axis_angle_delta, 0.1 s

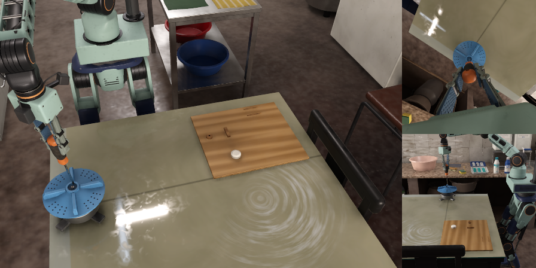R 632 -162 297, -4 5 -100, 64 77 2, 31. Base. Camera 1370 12 1009, -68 20 -71, 26 96 2

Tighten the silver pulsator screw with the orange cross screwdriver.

position: 0.0 0.0 0.0; rotation: -0.68 -0.14 -0.72 0.2; gripper: 0.0
base: 0.0 0.0 0.0
